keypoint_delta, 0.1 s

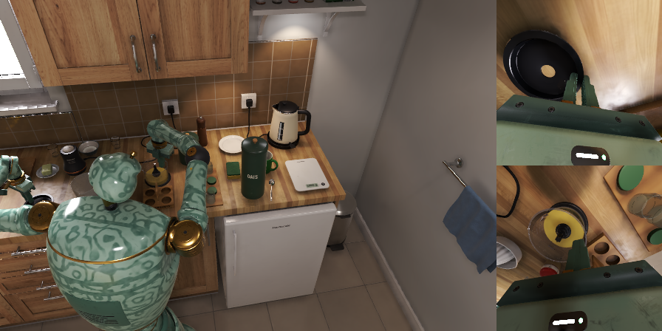R -373 1101 1227, -7 100 3, 95 8 -31, 0. L -953 1199 1085, 1 100 1, -90 1 43, 11. Base. Camera 1215, 2 67 74, 100 -2 0

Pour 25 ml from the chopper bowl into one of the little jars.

R499500501497500501505501498 L501503500507501496488501505 B500500500
